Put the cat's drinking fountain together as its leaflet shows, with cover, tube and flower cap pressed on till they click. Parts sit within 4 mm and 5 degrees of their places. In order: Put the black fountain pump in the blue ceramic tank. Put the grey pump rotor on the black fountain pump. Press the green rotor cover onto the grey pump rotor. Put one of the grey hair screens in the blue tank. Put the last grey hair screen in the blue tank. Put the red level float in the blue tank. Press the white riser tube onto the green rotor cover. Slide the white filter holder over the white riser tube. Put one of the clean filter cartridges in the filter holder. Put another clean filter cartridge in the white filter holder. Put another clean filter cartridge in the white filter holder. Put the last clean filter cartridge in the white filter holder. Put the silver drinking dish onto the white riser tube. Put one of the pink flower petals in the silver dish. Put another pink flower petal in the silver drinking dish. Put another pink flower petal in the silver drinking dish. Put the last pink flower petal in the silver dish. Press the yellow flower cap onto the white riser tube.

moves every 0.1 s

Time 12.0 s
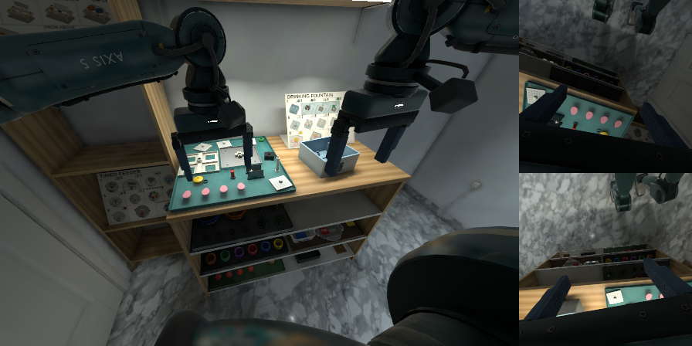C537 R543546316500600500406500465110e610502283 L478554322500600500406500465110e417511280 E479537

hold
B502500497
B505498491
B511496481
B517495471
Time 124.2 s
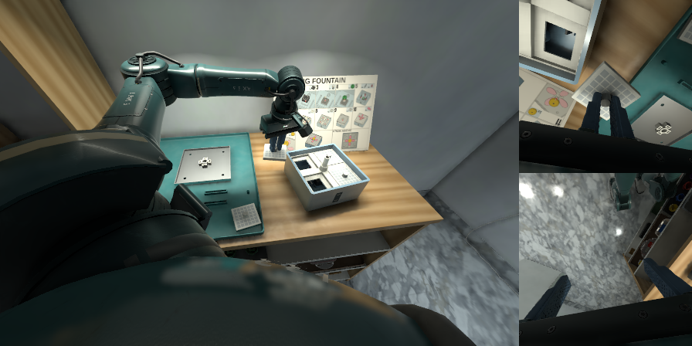C545 R597543227500600500428500569110e596499153 L514588363492598517408500460015e441531348 E543546

L538490461499504499500e534489505
L539490461499504499500e537491504
L539491461500504500500
L539491460500504500500
L538491461500504500500
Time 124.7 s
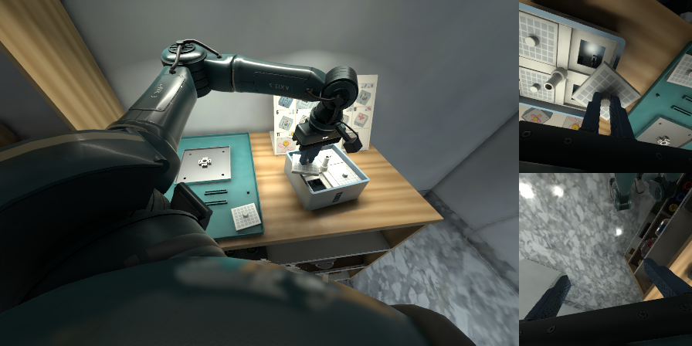C545 R597543227500600500428500569110e596498153 L534583342494598517406500467015e462526349 E543546

L538490462500504500500
L538490461499504500500
L534492465499503499500
L527494473500502499500e531492490
L517496484
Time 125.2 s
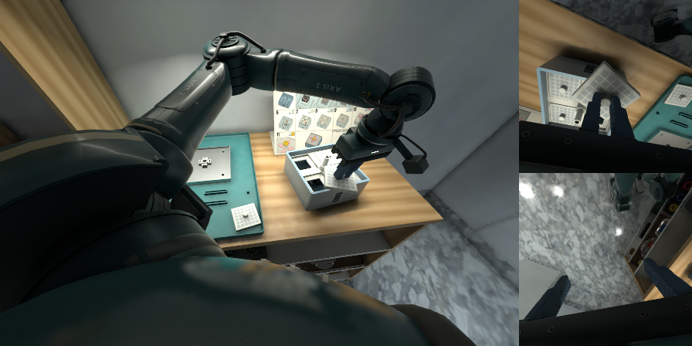C545 R597543227500600500428500569110e596499153 L551579324495598517404500472015e483523345 E543546

L507498493500501500500
hold
L500500500
hold
B500499503
B503495509
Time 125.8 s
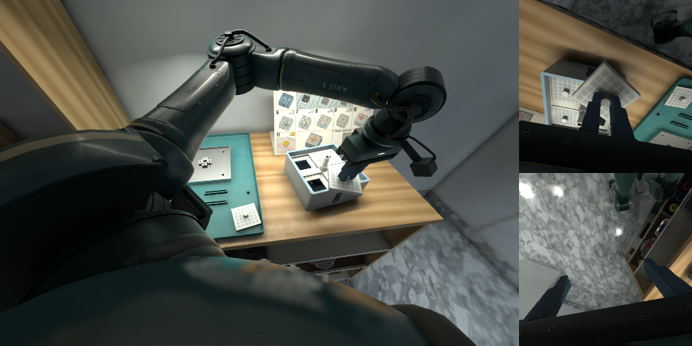C545 R597543227500600500428500569110e596499153 L552578323495598517404500473015e486522344 E543546

B507489519
B511482530
B513477540
B516473547
B519470553
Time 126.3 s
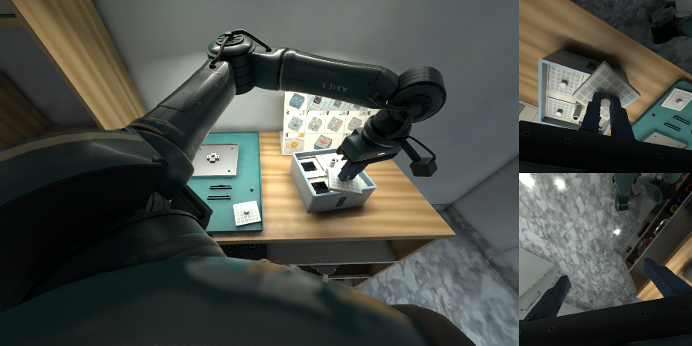C545 R597543227500600500428500569110e596499153 L552578323495598517404500473015e486522344 E543546

B521467557
B522465560
B522465561
B522466561
B520468558
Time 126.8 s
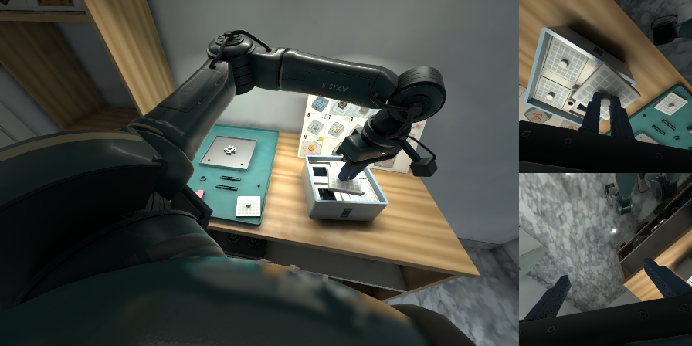C545 R597543227500600500428500569110e596499153 L552578323495598517404500473015e486522344 E543546

B519470553
B516474546
B513478538
B510483529
B507489520
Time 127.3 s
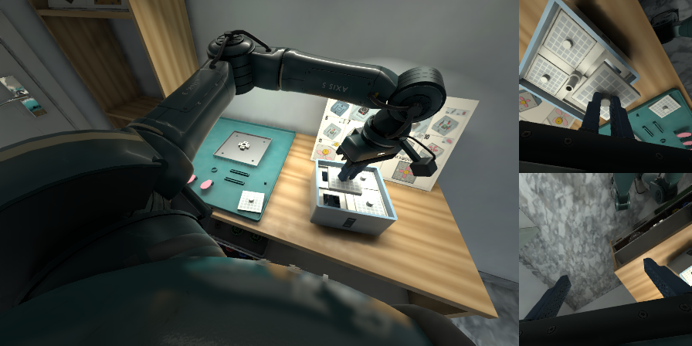C545 R597543227500600500428500569110e596499153 L552579323495598517404500473015e486522344 E543546

B503495509
hold
hold
hold
hold
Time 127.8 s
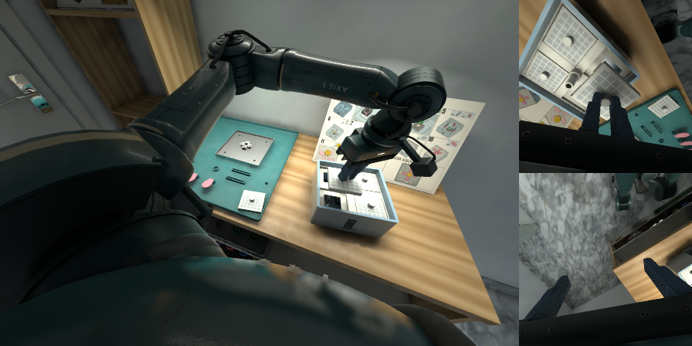C545 R597543227500600500428500569110e596499153 L552579323495598517404500473015e486522344 E543546

L500504500
L500511499
L500527500
L500539500
L499537500
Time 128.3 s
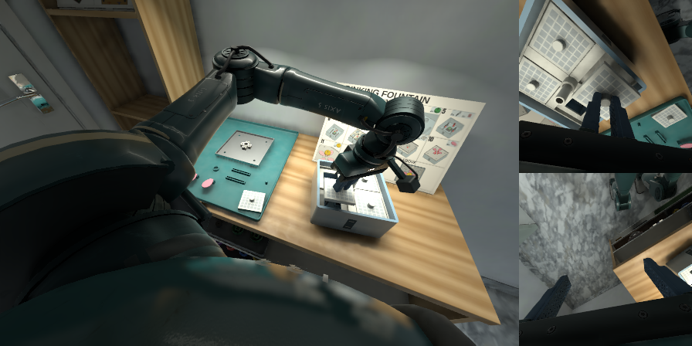C545 R597543227500600500428500569110e596499153 L552591323494598517404499473015e486527345 E543546

L500527500
L500514500
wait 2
L499500500
L499502500500499501500
L499504500
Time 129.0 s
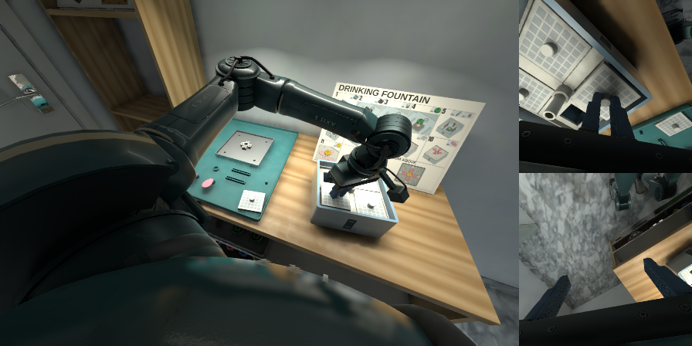C545 R597543227500600500428500569110e596499153 L552596323494598517404499472015e487531345 E543546

L500505500
L500505500
L500505500
L500505500
L500505500
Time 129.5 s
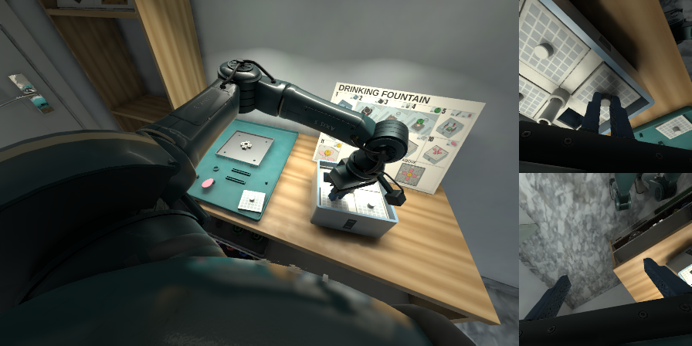C545 R597543227500600500428500569110e596499153 L552599323494598517404499472015e487533345 E543546

L500505500
hold
hold
L500501500500500500517
hold
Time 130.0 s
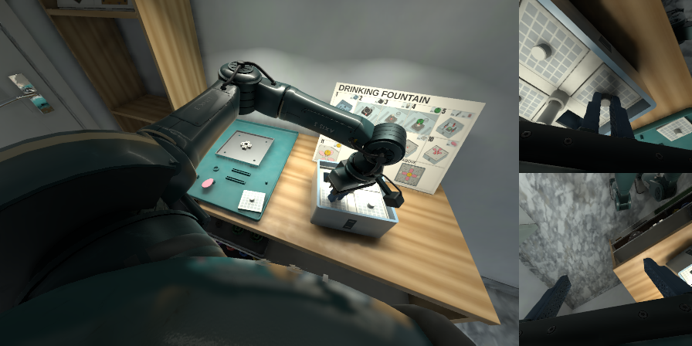C545 R597543227500600500428500569110e596499153 L552600323494598517404499472017e487533345 E543546

L500501500
hold
L500498500
L500486500
L496474501500499500500
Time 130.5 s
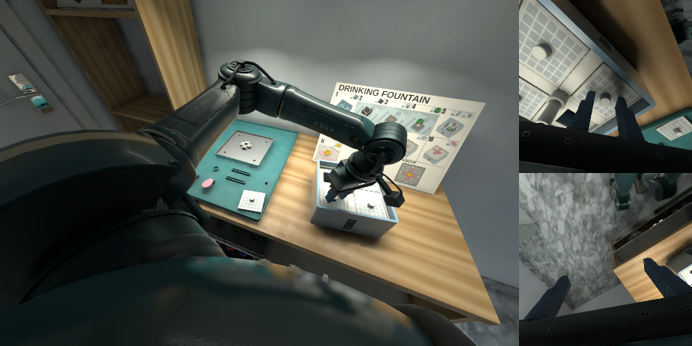C545 R597543227500600500428500569110e596499153 L552598323494598517404499472032e487532345 E543546

L479476504499495499500
L460486506497490499500
L448497508496486498500
L445505508495485498500e440504509
L445511508495486498500e438504504
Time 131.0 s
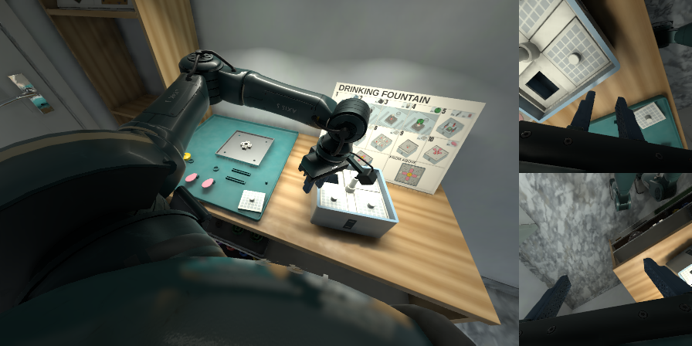C545 R597543227500600500428500569110e596499153 L532593327495599511411500455032e465530350 E543546

L446512508496486498500e437507499
L446512508496486498500
L446513508496486498500
L447515508497486498500
L450516508497487498500
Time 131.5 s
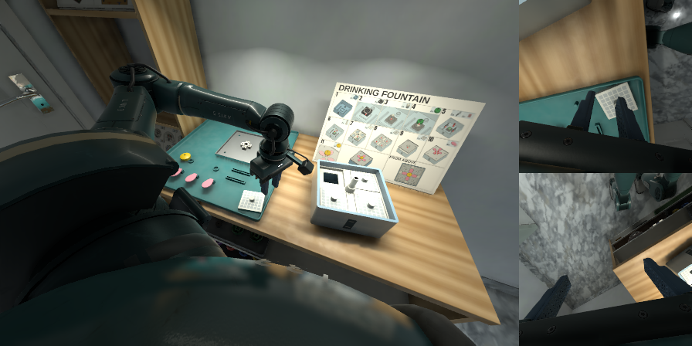C545 R597543227500600500428500569110e596499153 L503599331498600503425500434032e431535345 E543546

L463519506498490498500
L478520504499494499500
L490513502
hold
hold
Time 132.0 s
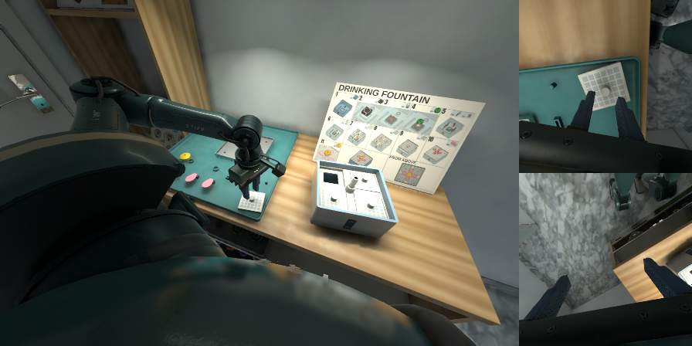C545 R597543227500600500428500569110e596499153 L492607333500600501432500426032e418538338 E543546

hold
L500500500
L500502500
L501509500499499500500
L502516499499498500500
L501518500
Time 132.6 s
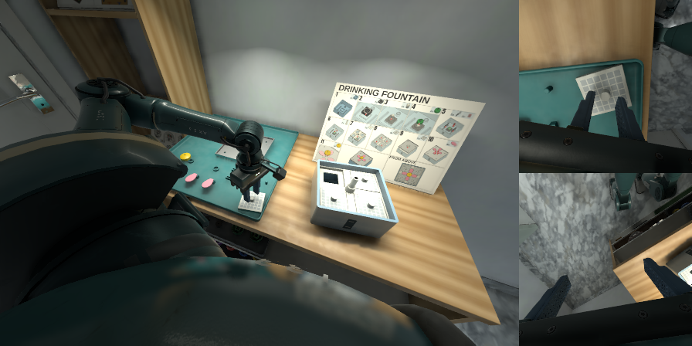C545 R597543227500600500428500569110e596499153 L492611333499600500433499425032e419539339 E543546

L500516500
L500510500
hold
hold
L500500500
L500500500500500500468
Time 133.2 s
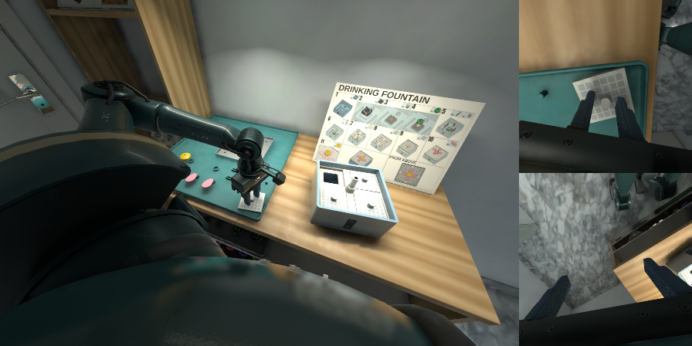C545 R597543227500600500428500569110e596499153 L492615333500600500434500425032e420540339 E543546

hold
hold
hold
hold
hold
L500498500
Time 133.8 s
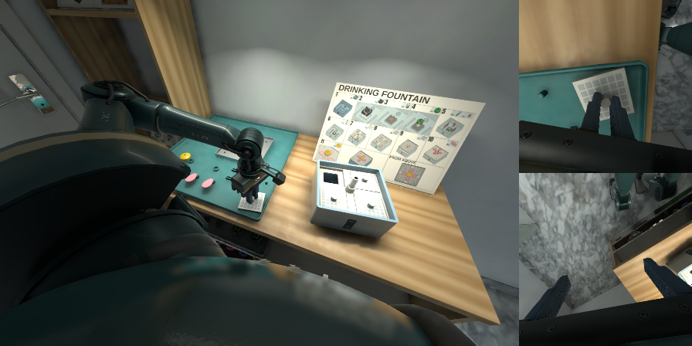C545 R597543227500600500428500569110e596499153 L492615333500600500434499425015e420540339 E543546

L500488500
L502477500
L512469502
Re500500501 L524466505e520489511
L536470509500501500500e534486517
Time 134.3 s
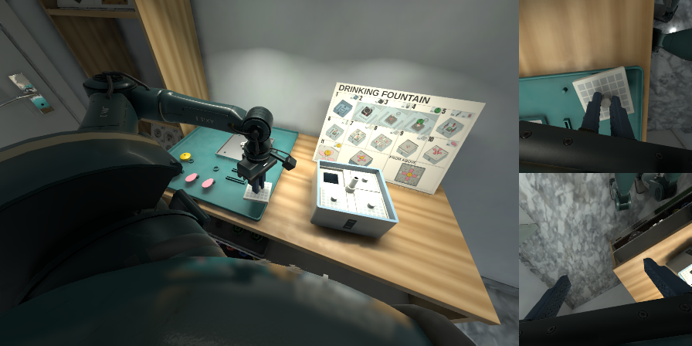C545 R597543227500600500428500569110e596498153 L499601334500600500433500425015e423537341 E543546

L543476510
L546480510
L547481510
L547481511501501499500
L547481511
